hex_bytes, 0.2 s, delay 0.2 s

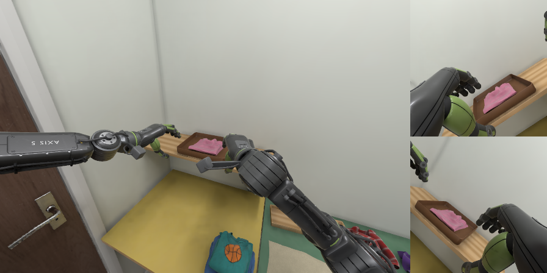R 71 269 423, -9 80 59, 2 -59 80, 70, tips 15 4 125, 21 89 126, 4 89 125, -13 90 122, -27 90 109. L -124 272 509, 42 76 49, -41 64 -65, 70, tips 15 -4 125, 21 -89 126, 4 -89 126, -13 -90 122, -27 -90 109. Base. Head 5 25. Camera 737, 0 42 91, 100 0 0

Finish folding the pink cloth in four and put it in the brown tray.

7F781C83980A80080144E8008008008008008008008008008008008008008008007DA7EC8367F88047FC452800800800800800800800800800800800800800800800819800800800800
